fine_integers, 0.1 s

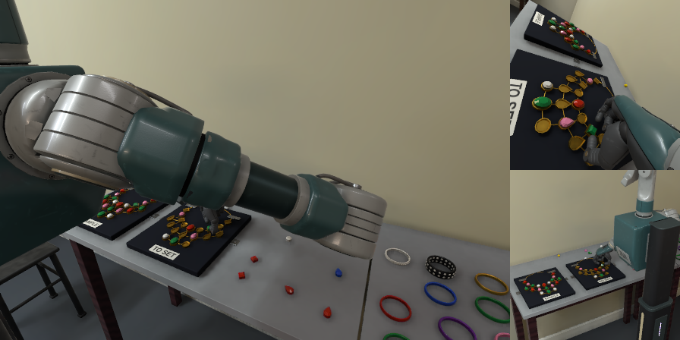R 411 -6 28, 1 1 -100, 59 81 2, 15, tips 17 25 107, 17 67 108, 6 43 69, -10 40 61, -22 39 55. Base. Camera -107 -435 491, 82 43 -39, 45 -89 -3
41070,-565,2819,9672,29861,236,1518,1716,2487,10687,1735,6746,10829,629,4264,6921,-962,4042,6131,-2175,3928,5509,0,0,0

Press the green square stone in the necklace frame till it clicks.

41575,60,3592,9632,29738,624,1489,1690,2576,10610,1735,6846,10729,629,4338,7272,-962,4042,6330,-2175,3925,5607,0,8,-1
